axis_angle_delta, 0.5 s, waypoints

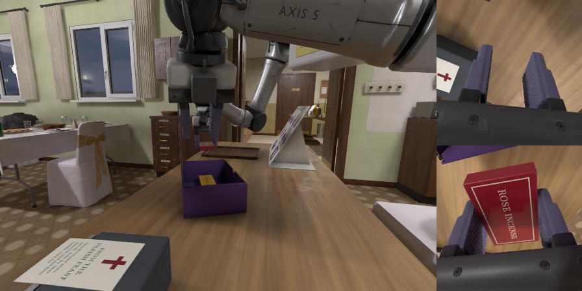R 394 -193 125, 0 0 -100, 98 -20 0, 53. L 523 190 229, -6 -34 -94, -99 17 0, 35. Base. Camera 614 524 262, -34 -92 -18, -94 35 0

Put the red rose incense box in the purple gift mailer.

right position: 3.6 13.3 -0.8; rotation: 0.70 -0.33 0.64 0.6; gripper: 4.3
left position: 0.0 0.0 0.0
base: 0.0 0.0 0.0
